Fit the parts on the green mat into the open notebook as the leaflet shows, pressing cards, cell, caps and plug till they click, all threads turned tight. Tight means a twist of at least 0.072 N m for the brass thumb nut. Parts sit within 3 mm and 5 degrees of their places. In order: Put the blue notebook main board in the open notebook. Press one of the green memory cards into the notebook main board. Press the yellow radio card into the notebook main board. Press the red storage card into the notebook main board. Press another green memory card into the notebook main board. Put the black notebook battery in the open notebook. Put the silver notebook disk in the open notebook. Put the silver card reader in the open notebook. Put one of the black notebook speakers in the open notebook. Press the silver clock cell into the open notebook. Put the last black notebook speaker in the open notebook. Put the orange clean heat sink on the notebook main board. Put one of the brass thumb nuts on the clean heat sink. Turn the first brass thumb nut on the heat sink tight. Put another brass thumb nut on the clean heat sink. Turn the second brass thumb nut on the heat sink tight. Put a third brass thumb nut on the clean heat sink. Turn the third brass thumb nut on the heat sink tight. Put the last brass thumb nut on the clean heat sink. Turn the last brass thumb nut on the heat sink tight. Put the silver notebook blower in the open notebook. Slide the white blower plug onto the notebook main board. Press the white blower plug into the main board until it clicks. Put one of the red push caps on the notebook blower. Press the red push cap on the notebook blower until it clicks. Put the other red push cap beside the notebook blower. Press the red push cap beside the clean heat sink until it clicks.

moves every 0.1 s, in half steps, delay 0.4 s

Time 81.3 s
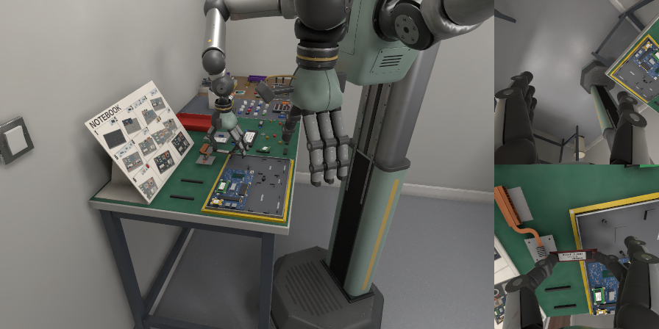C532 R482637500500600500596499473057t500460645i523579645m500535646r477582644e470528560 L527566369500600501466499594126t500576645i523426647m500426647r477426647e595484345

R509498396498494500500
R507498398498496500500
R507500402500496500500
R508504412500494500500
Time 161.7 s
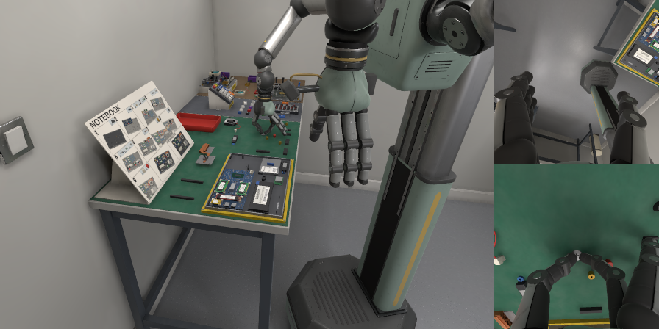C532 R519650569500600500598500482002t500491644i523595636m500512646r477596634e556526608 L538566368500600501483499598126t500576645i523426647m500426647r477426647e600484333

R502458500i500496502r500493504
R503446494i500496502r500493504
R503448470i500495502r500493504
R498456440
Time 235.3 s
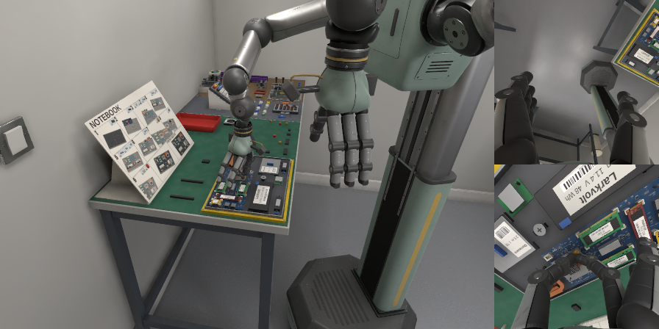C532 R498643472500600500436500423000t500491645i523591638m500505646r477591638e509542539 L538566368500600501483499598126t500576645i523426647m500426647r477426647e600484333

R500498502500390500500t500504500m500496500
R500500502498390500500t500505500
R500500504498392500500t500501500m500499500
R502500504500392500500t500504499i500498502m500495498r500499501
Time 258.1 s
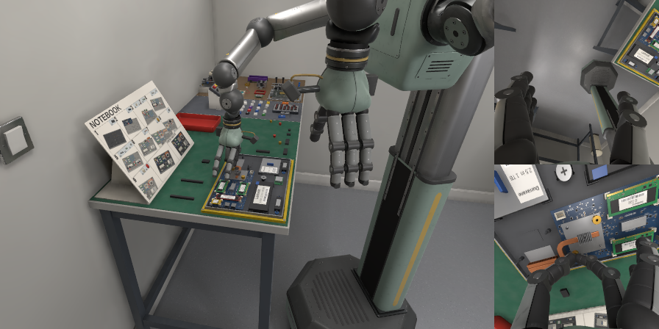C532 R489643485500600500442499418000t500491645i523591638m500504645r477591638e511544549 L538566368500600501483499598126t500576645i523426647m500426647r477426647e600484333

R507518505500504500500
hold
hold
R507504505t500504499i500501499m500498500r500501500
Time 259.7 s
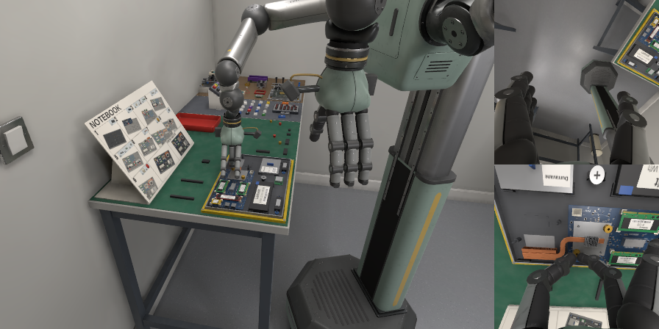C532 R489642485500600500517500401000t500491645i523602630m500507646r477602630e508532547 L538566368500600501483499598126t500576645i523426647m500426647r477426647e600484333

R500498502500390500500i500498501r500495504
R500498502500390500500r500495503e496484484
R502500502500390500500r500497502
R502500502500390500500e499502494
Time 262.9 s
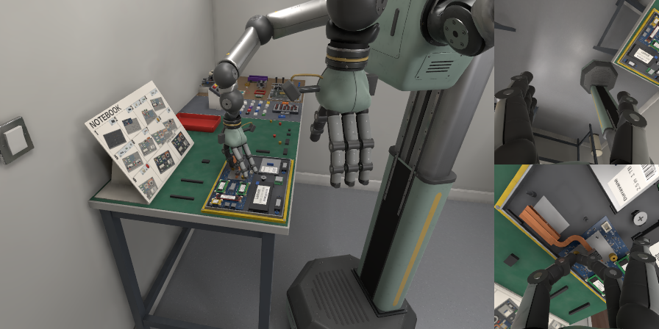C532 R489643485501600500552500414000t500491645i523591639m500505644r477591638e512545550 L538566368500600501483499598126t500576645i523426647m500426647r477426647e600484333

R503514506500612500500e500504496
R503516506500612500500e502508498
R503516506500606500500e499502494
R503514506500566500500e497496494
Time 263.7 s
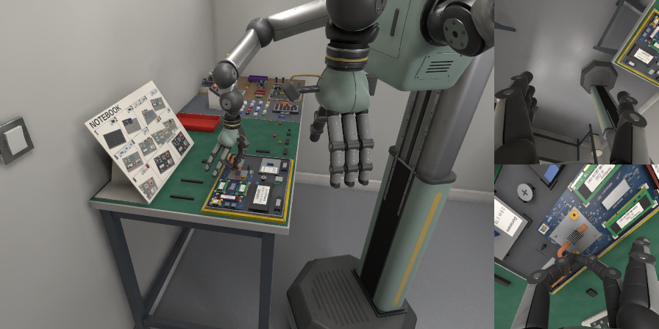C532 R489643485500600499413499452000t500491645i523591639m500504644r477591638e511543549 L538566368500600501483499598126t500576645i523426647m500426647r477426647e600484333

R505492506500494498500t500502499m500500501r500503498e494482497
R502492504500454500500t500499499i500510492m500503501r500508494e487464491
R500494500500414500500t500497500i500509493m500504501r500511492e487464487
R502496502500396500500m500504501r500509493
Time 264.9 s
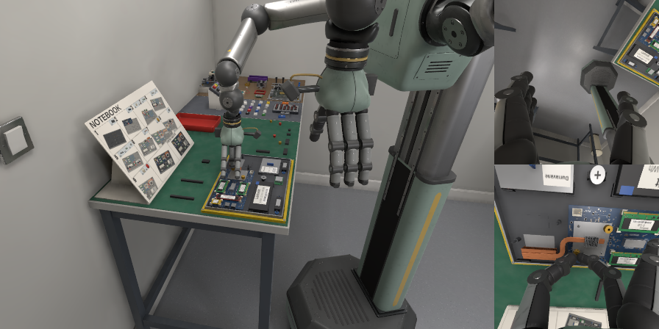C532 R489642485500600500516500401000t500492645i523602630m500507647r477603629e507531546 L538566368500600501483499598126t500576645i523426647m500426647r477426647e600484333

R500498502500392500500t500504499r500494505
R500498502500392500500i500498502r500494505e497490486
R502500502500388500500r500495504e500504496
R502500504498390500500i500499501r500499501
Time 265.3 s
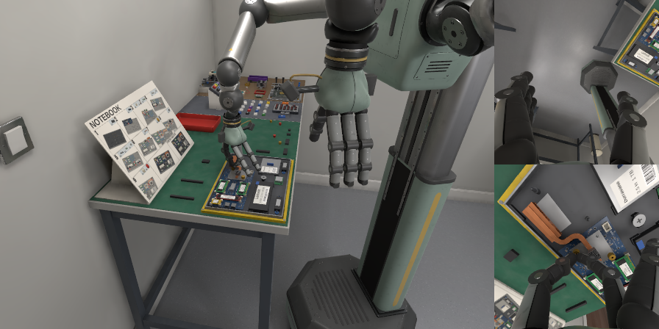C532 R489642485500600500585499447000t500492645i523599632m500506647r477598633e506524543 L538566368500600501483499598126t500576645i523426647m500426647r477426647e600484333

R502500504498390500500m500494498r500501499e500502500
R502498502500390500500e502510504
R502498502500392500500t500503498m500495498r500502499e500506496
R502500502500390502500e500502496
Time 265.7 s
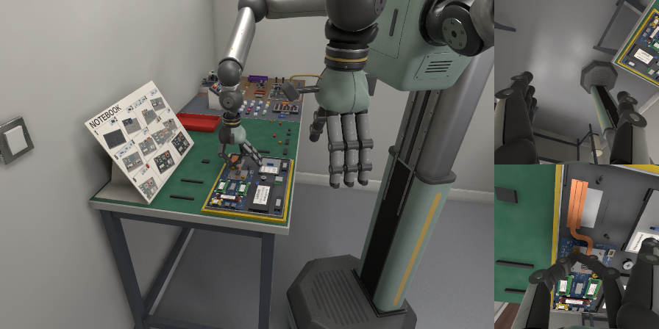C532 R489642485501600500596499527000t500492645i523596635m500506647r477593637e505522541 L538566368500600501483499598126t500576645i523426647m500426647r477426647e600484333

R502500500500390502500e500502496
R502498502500392500500e500502498
R502500502500398500500r500499500e500506498
R502512504500436500500r500498501e502518502
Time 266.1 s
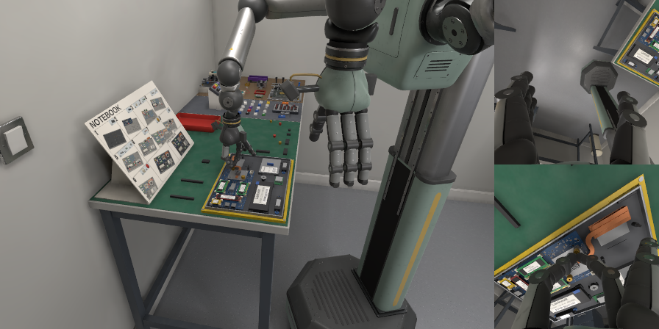C532 R489642485501600500544500590000t500492645i523596635m500506647r477593637e506523542 L538566368500600501483499598126t500576645i523426647m500426647r477426647e600484333

R502522504500486500500r500497502
R502520502498544500500r500497502
R502518502498588498500
R502518502500608498500
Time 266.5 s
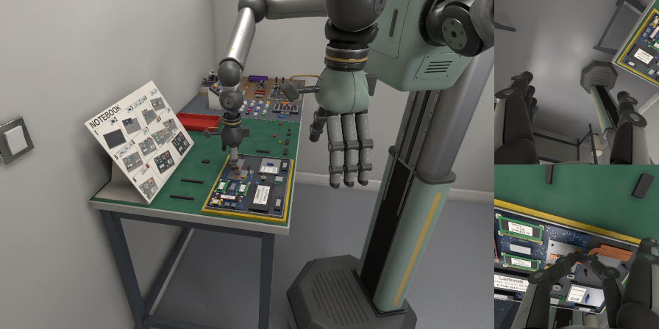C532 R489642485500600500469500595000t500492645i523596635m500506647r477594636e506524542 L538566368500600501483499598126t500576645i523426647m500426647r477426647e600484333

R502518502500612498500
R502516502500612500500m500496500
R504516502500612500500t500505499m500495500
R502516502500614500500
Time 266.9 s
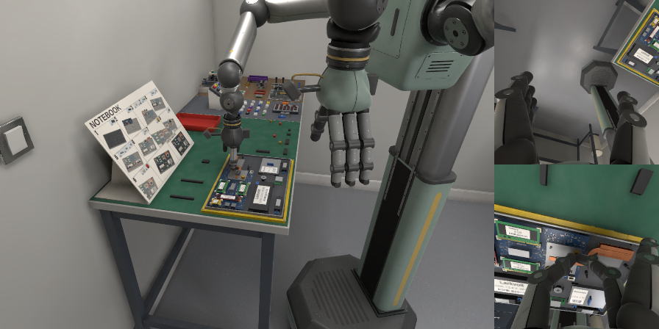C532 R489643486500600500509500600000t500492645i523596635m500505644r477592638e507530544 L538566368500600501483499598126t500576645i523426647m500426647r477426647e600484333

R502516502500612500500e509528505
R502516502498612500500e506522501
R502518502498610500500e509528505
R502518502500610500500e510534503
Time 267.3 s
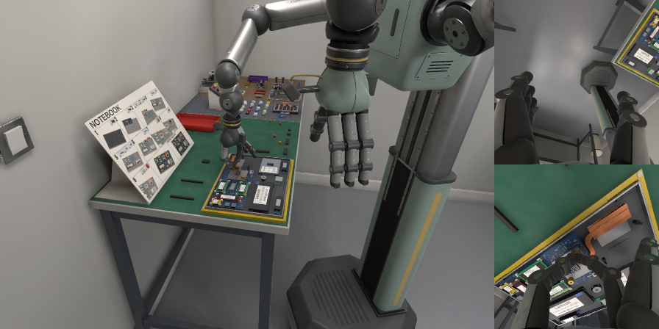C532 R489643486500600500580500560000t500492645i523596635m500505644r477591638e509536547 L538566368500600501483499598126t500576645i523426647m500426647r477426647e600484333

R502516502500614500500e510534501
R502518502500614500500e510532501
R502518502500612500500e510530501
R502516504500612500500e506516499
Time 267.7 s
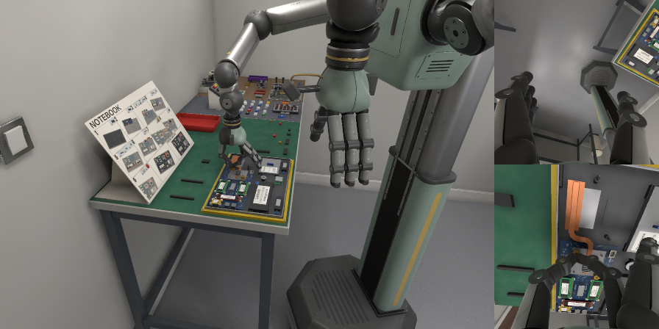C532 R489643485500600499598500481000t500492645i523596635m500505644r477591638e510540549 L538566368500600501483499598126t500576645i523426647m500426647r477426647e600484333

R502516504500612500500e504512498
R502518504500614500500e502506498
R502518504500614500500e502508498
R502516504500612498500e502506496
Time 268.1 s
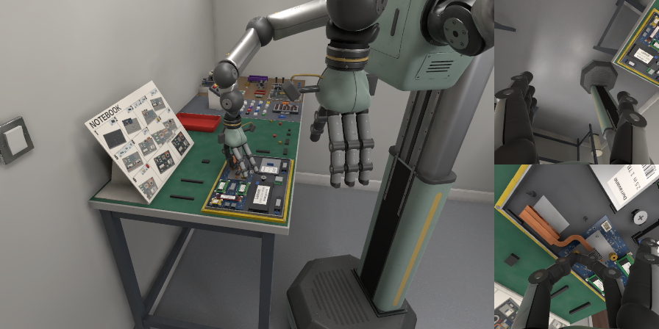C532 R489643485500600500552500415000t500492645i523596635m500505644r477591638e511544550 L538566368500600501483499598126t500576645i523426647m500426647r477426647e600484333

R503516506500612498500t500505498e504512498
R502518504500612500500e502506496
R505516506500606500500e502508498
R505516506500566500500e504514498
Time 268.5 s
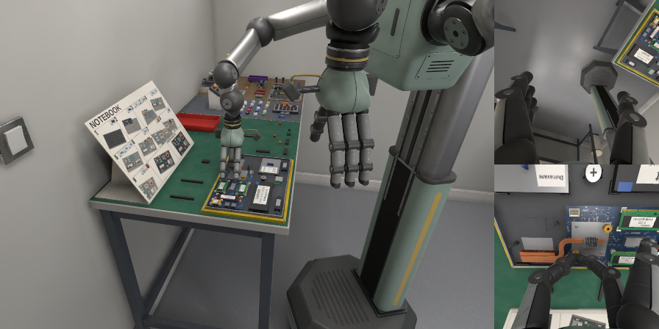C532 R489643485500600500471500404000t500491645i523596635m500504644r477591638e511544550 L538566368500600501483499598126t500576645i523426647m500426647r477426647e600484333

R505516506500526500500e502510496
hold
hold
R504504504e496490496
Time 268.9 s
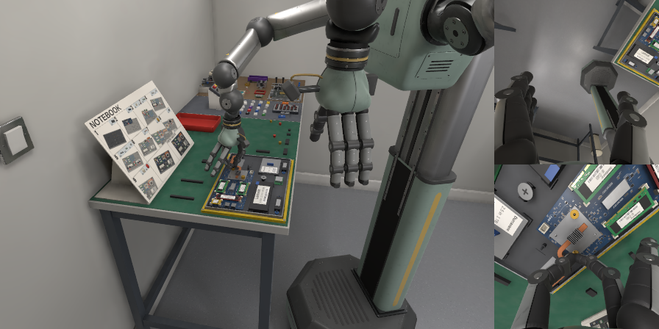C532 R489643485500600499413500451000t500491645i523596635m500504644r477591638e512545550 L538566368500600501483499598126t500576645i523426647m500426647r477426647e600484333

R504494504500494498500t500503499i500502498m500499501r500502498e491478495
R502492504500454500500t500499499i500504496m500503501r500508494e491476495
R502494502500412500500t500497500m500505501r500510492e491474493
R504496502500394500500i500505496r500508494
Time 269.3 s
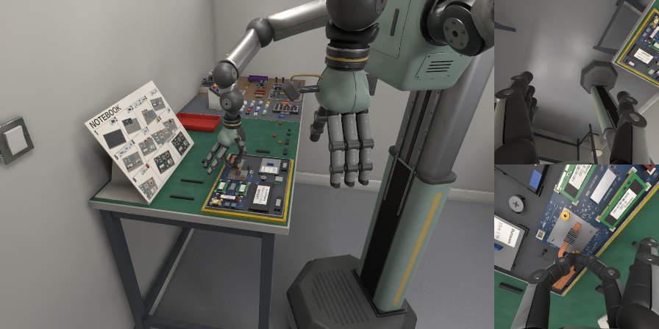C532 R489643485499600500410499456000t500491645i523596635m500504645r477591638e511543550 L538566368500600501483499598126t500576645i523426647m500426647r477426647e600484333

R502498502500392500500t500502500i500507494m500498500r500506496
R502498502500392500500t500502499m500497499r500503498e491474487
R500498502500392500500t500504499i500502498m500494498r500497502
R500500502500388500500t500504499i500499501m500495498r500496504
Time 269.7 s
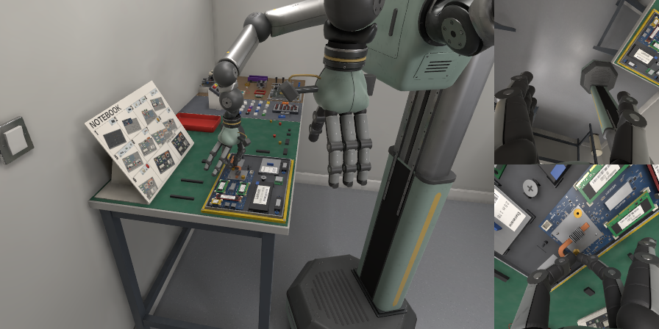C532 R489642485500600500439500421001t500490645i523595635m500508647r477599632e509538549 L537566368500600501483499598126t500576645i523426647m500426647r477426647e600484333

R502500500498390500500i500498502r500496504e493472487
R502498500498392500500t500503499i500499501r500494505
R502498502500390500500i500499501r500496503
R502500502500392500500r500498501
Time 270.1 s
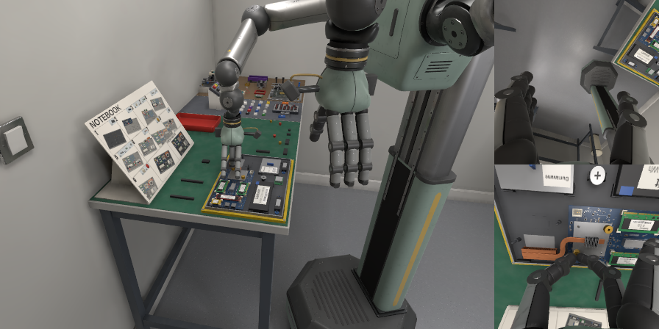C532 R489642485500600500518500402000t500491645i523599633m500506646r477600631e508532547 L538566368500600501483499598126t500576645i523426647m500426647r477426647e600484333

R500498502500390500500i500499501e494468480
R500498502500392500500
R502498502500390500500r500504497e497492488
R502500504498390500500e500508502
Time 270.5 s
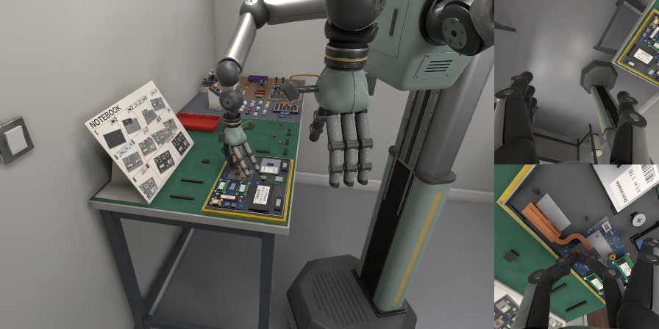C532 R489642485501600500585499447000t500492645i523597634m500506646r477593637e506526544 L538566368500600501483499598126t500576645i523426647m500426647r477426647e600484333

R502500504498392500500e500506500
R502498504500392502500e500502496
R502500502500390502500e500504496
R502500500500392500500e499498494
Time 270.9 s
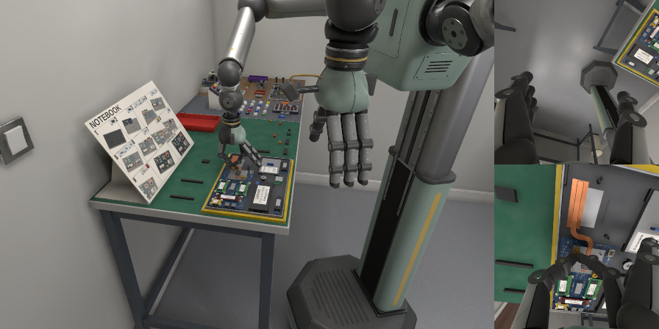C532 R489642485501600500596499528000t500492645i523596635m500506646r477592638e506523542 L538566368500600501483499598126t500576645i523426647m500426647r477426647e600484333

R502500502500390500500e500500496
R502498502500390500500e500504498
R502500504500396500500e500506498
R502512504500436500500
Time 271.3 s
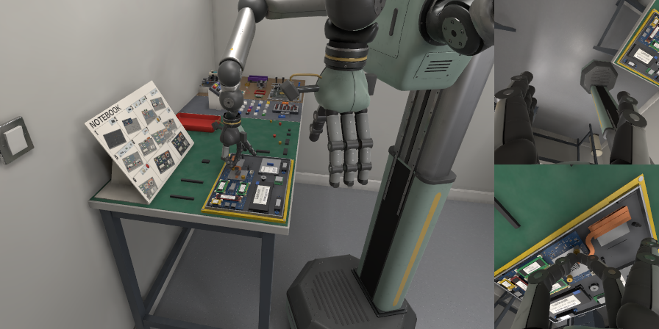C532 R489642485500600500544500590000t500492645i523596635m500506646r477594637e505523541 L538566368500600501483499598126t500576645i523426647m500426647r477426647e600484333

R500522502498486500500
R502518502498544500500m500496499
R502516500500588500500
R502516500500606498500
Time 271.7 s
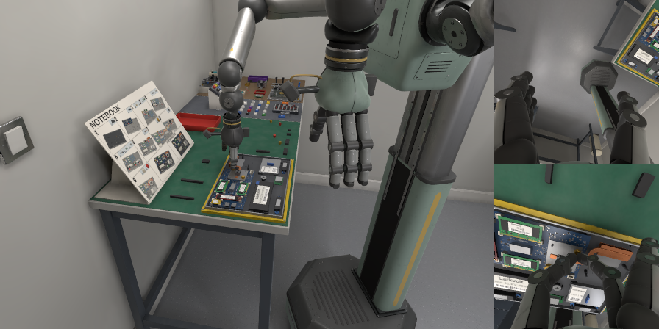C532 R489642485500600500469500595000t500492645i523596635m500506646r477594637e506523541 L538566368500600501483499598126t500576645i523426647m500426647r477426647e600484333

R502516502500612498500
R502516502500612500500
R502516502498612500500
R502516502498612500500
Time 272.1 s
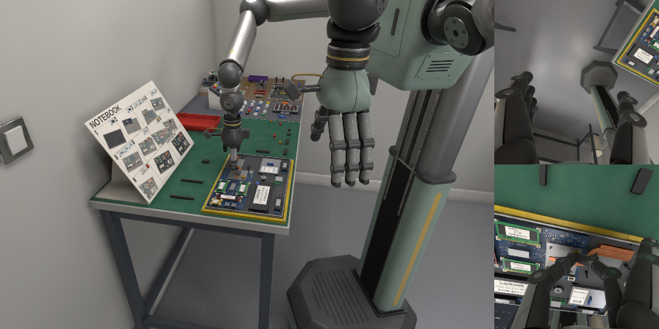C532 R489643486500600500509500600000t500492645i523596635m500506644r477594637e506528544 L538566368500600501483499598126t500576645i523426647m500426647r477426647e600484333

R502516502500614500500
R502516502500612500500e506526499
R502516502500612500500e506522501
R502516502500612500500e508528503
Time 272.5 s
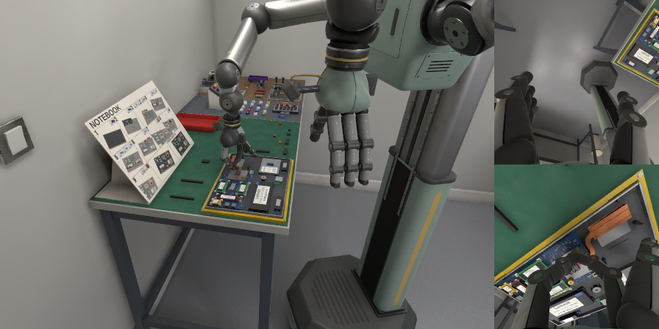C532 R489643486500600500580500560000t500492645i523596635m500506644r477594637e508535547 L538566368500600501483499598126t500576645i523426647m500426647r477426647e600484333

R502516502500614500500e510532503
R502516502500612500500
R500516504500610500500
R500516504500614500500e510528503
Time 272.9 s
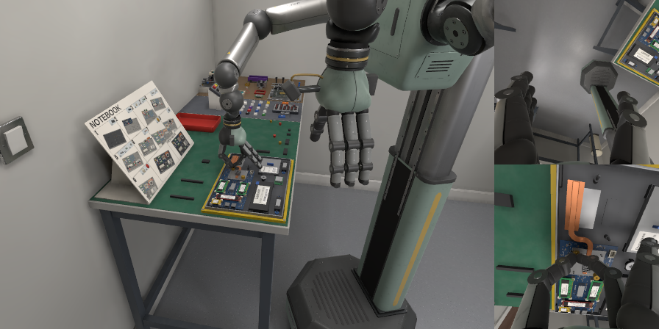C532 R489643485500600500598500481000t500492645i523596635m500505644r477594637e510540549 L538566368500600501483499598126t500576645i523426647m500426647r477426647e600484333

R500516504500612500500e504514498
R502516504500614500500e502508498
R502516504500614500500e500504496
R503516506500614500500e502508498
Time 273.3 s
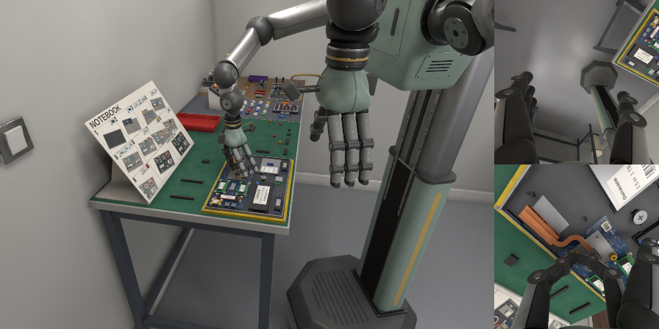C532 R489643485500600500552500415000t500491645i523596635m500505644r477594637e512545550 L538566368500600501483499598126t500576645i523426647m500426647r477426647e600484333

R503516506500612500500e502506496
R503516506500610498500e502508496
R505516506500604498500e500504496
R505516506500568500500e500504496
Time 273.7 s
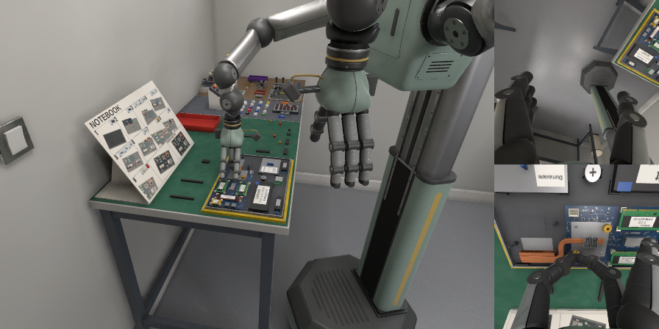C532 R489643485500600500470500405000t500491645i523596635m500504644r477594637e512545550 L538566368500600501483499598126t500576645i523426647m500426647r477426647e600484333

R505516506500526500500
hold
hold
R504504504t500503499m500498501r500503497
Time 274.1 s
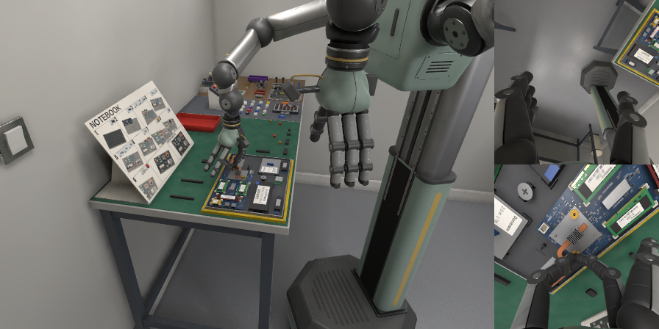C532 R489643485500600500413500451000t500491645i523596635m500504644r477594637e511544550 L538566368500600501483499598126t500576645i523426647m500426647r477426647e600484333

R504492504500494500500t500501500i500503498m500501502r500504497e494482497
R504492504500454500500t500498500i500504496m500504501e487464491
R502494502500412500500t500497500m500505501r500505496e487464487
R504496502500396500500i500504497r500504497
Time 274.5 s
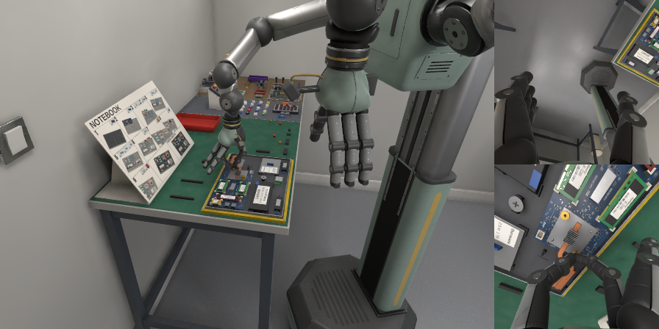C532 R489643485500600499410500455000t500491645i523596635m500505644r477594637e511544550 L538566368500600501483499598126t500576645i523426647m500426647r477426647e600484333

R502496502500392500500t500502500i500506495m500499500r500506495
R500498502500390500500t500505500m500495500
R500500502500390500500e493472489
R500500500498390500500t500501500m500499500
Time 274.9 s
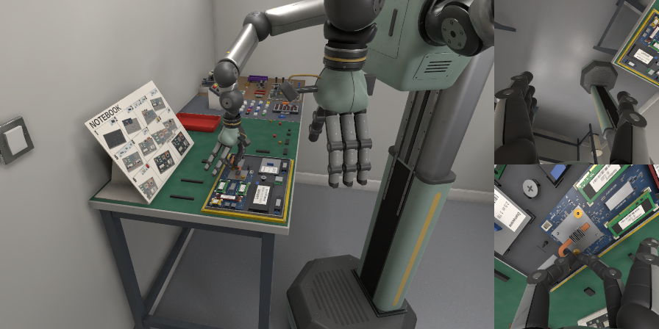C532 R489642485500600500439500421002t500489645i523596634m500509646r477597634e509537549 L537566368500600501483499598126t500576645i523426647m500426647r477426647e600484333

R502500502500392500500t500504498i500499501m500494497r500499501
R502500502500390500500t500504498i500497503m500494497r500497503e492470483
R502498502500390500500i500495504r500496504
R502498502500390500500r500496503
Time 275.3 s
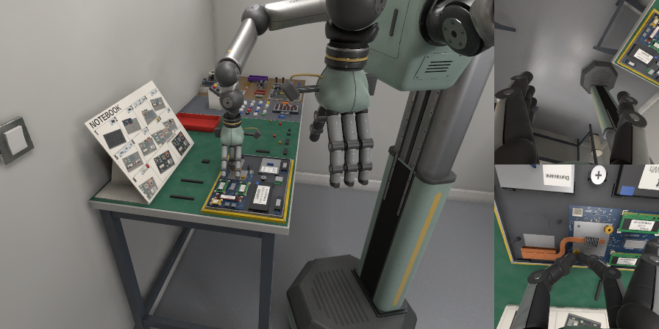C532 R489642485500600500517500402000t500492645i523602630m500507647r477602630e507531546 L538566368500600501483499598126t500576645i523426647m500426647r477426647e600484333

R502498502500392500500i500497503r500497503
R502498502498392500500i500496503e497486490
R500498502498392500500i500495503e497492490
R502500504500390500500i500497502e500500496
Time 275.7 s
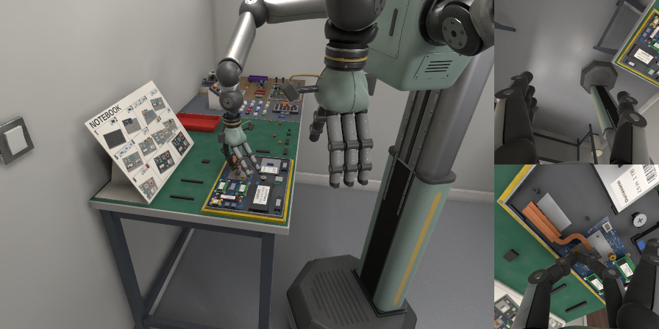C532 R489642485501600500585499447000t500492645i523598633m500506646r477599632e506525543 L538566368500600501483499598126t500576645i523426647m500426647r477426647e600484333

R502500502500390500500i500497502r500499500e502508502
R502498502500392500500r500499501e500504496
R500500502500392502500i500498502m500495498r500498502e500500496
R502500502498390500500r500496502e500504500
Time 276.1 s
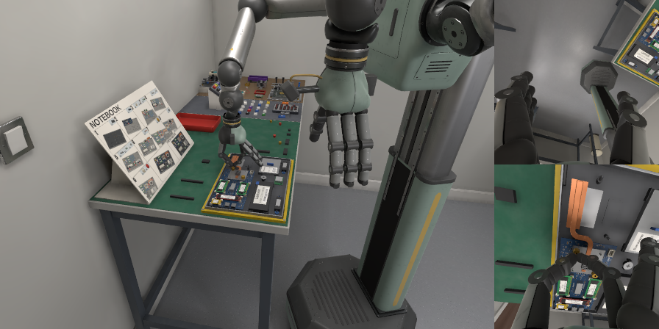C532 R489642485501600500596499528000t500492645i523593636m500506646r477596635e505523541 L538566368500600501483499598126t500576645i523426647m500426647r477426647e600484333

R502498502500390500500t500503499r500499500e500500496
R502498504500390500500i500501499r500500499e500504498
R502500502500398500500i500503498r500499501
R502512502500436500500i500502498
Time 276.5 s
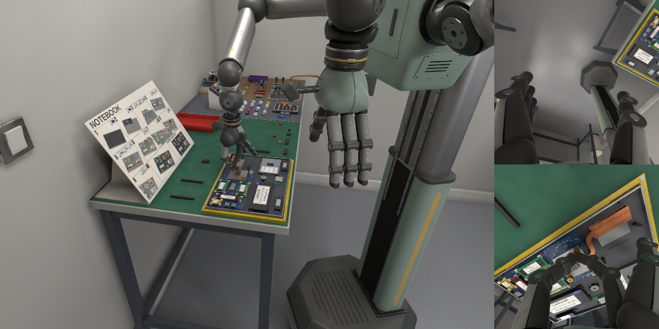C532 R489642485500600500544500590000t500492645i523592638m500506646r477595636e506523542 L538566368500600501483499598126t500576645i523426647m500426647r477426647e600484333

R500522502500486500500i500501499m500496498
R502518502498544500500i500501499
R502518502498588500500i500498501
R502518502500608500500m500496500
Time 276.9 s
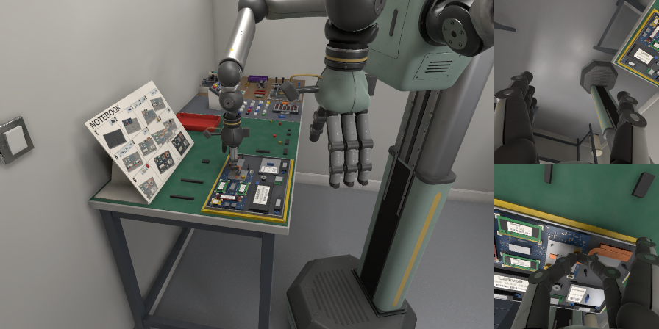C532 R489642485501600500469500595000t500492645i523593637m500506646r477593637e505522540 L538566368500600501483499598126t500576645i523426647m500426647r477426647e600484333

R502516502500612500500
R502516502500614498500
R502516502498612498500t500503499m500495500
R504516502500612500500
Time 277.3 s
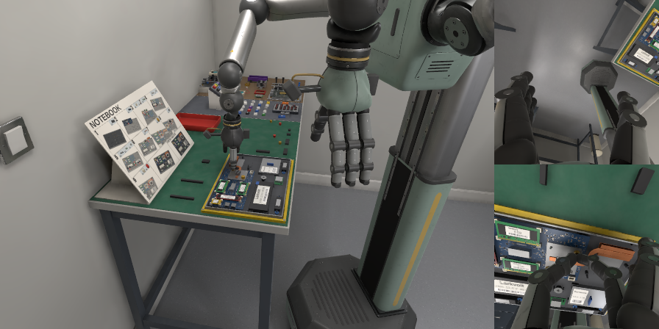C532 R489643486500600500508500600000t500492645i523593637m500506644r477591638e506527543 L538566368500600501483499598126t500576645i523426647m500426647r477426647e600484333

R504516502500612500500
R502516502500614500500e511534509
R502516502500614500500e506522503
R502516502500612500500e506522501
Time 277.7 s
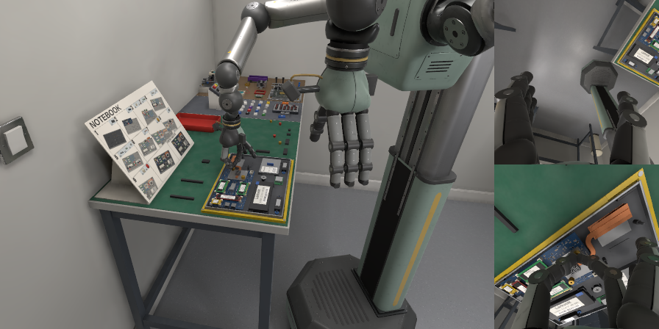C532 R489643486501600500580500561000t500492645i523591638m500506644r477591638e508534546 L538566368500600501483499598126t500576645i523426647m500426647r477426647e600484333

R502516502500612500500e511530505
R502516502500612500500e513534505
R502516502500614500500t500504499e513536505
R502516504500612500500e510532503
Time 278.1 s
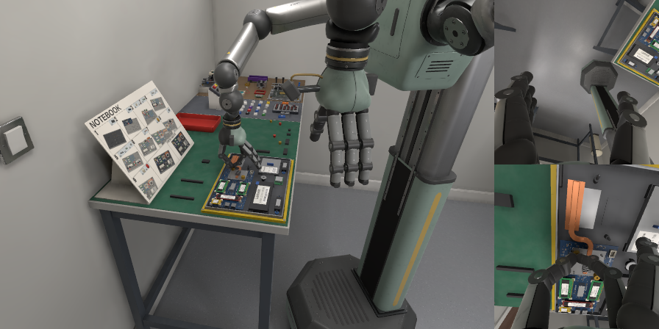C532 R489643485500600500598500481000t500492645i523591638m500506644r477591638e509539548 L538566368500600501483499598126t500576645i523426647m500426647r477426647e600484333

R502516504500614500500e506518501
R502518504500612500500e504512498
R502518504500614500500e502508496
R502516504500614500500e504510500
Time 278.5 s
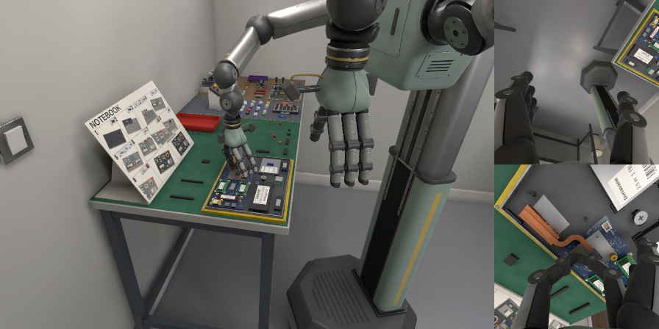C532 R489643485500600500552500414000t500492645i523591638m500505644r477591638e511544550 L538566368500600501483499598126t500576645i523426647m500426647r477426647e600484333

R502516504500614500500e502508496
R503518506500610498500e502508496
R505518506500604498500e502508496
R505516506500566500500e502508498
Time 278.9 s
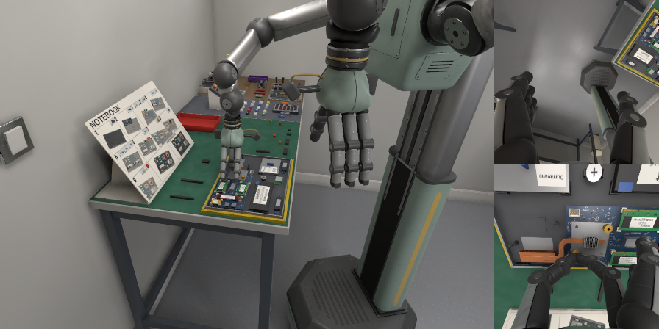C532 R489643485500600500470500405000t500492645i523591638m500505644r477591638e512545550 L538566368500600501483499598126t500576645i523426647m500426647r477426647e600484333

R504516504500526500500
hold
hold
R504504504
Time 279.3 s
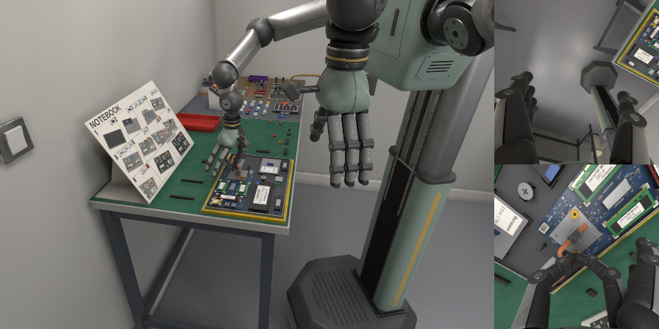C532 R489643485500600500413500451000t500492645i523591638m500505644r477591638e511544549 L538566368500600501483499598126t500576645i523426647m500426647r477426647e600484333

R504494504500494500500t500502499i500503498m500499501r500503498e494482499
R502492504500454500500t500499500i500508494m500502501r500508494e489468495
R502494502500414500500t500496500i500510492m500504501r500510492e489466491
R504496502500396500500i500509493m500504500r500509493
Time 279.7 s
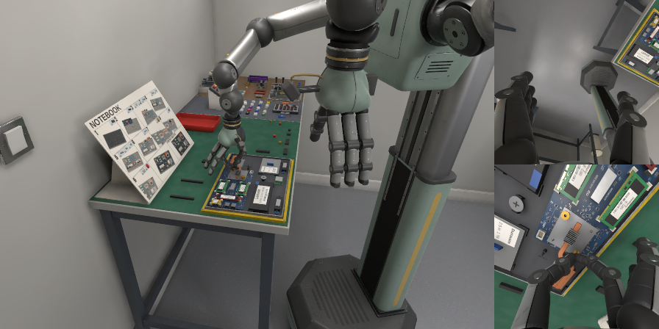C532 R489643485500600500410500456000t500492645i523591638m500505645r477591638e511544550 L538566368500600501483499598126t500576645i523426647m500426647r477426647e600484333

R502498502498392500500t500503500m500498500
R502498502498390500500t500502499m500498499e491474489
R500498502500388500500t500504498i500497503m500494498r500498502
R500500502500390500500t500503498i500494505m500495498r500496503
